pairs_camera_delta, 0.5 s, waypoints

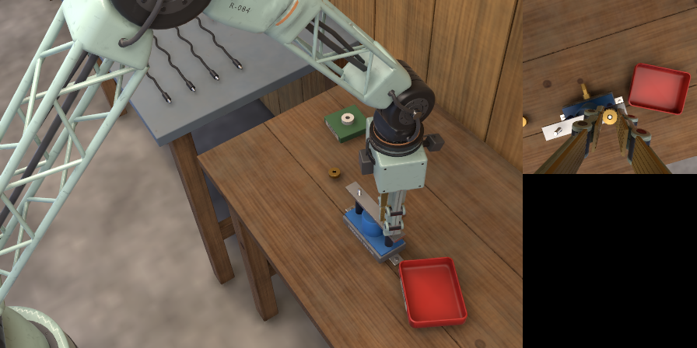R 258 90 1223, 12 64 76, 9 76 -65, 25. Camera 1140, -12 -64 -76

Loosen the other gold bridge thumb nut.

rotation rx=-0.1 ry=-0.5 rz=-0.7 grip=+10
